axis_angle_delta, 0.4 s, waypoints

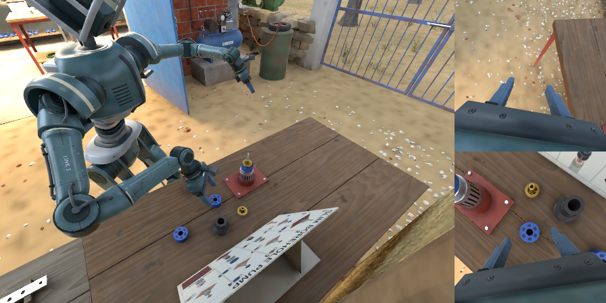R 455 -195 69, 40 3 -92, 8 -100 0, 80. L 533 441 196, 47 20 -86, 40 -91 1, 64. Base. Camera 603 -638 725, -14 71 -69, 98 18 -1

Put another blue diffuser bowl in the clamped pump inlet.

right position: 1.2 0.4 -5.2; rotation: -0.13 -0.83 -0.54 0.1; gripper: 7.0
left position: 0.0 0.0 0.0
base: 0.0 0.0 0.0
